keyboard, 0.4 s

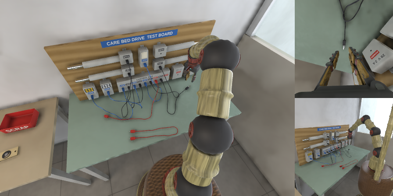R 336 711 748, 18 97 19, -72 0 69, 36. Base. Head -19 52. Camera 1648, 0 79 61, 100 0 0

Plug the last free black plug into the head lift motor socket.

> a11 f42 s5 e5
